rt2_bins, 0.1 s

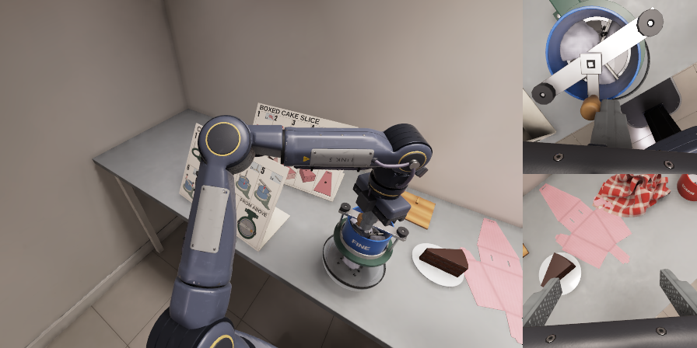R 517 -306 327, 41 -29 -87, -57 -82 0, 110. L 467 40 250, 1 0 -100, -59 -81 0, 0. Base. Head 35 42. Camera 41 48 721, 61 43 -67, 57 -82 0

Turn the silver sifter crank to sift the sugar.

0 128 128 128 128 128 128 1 141 138 128 128 128 128 255 128 128 128 128 128
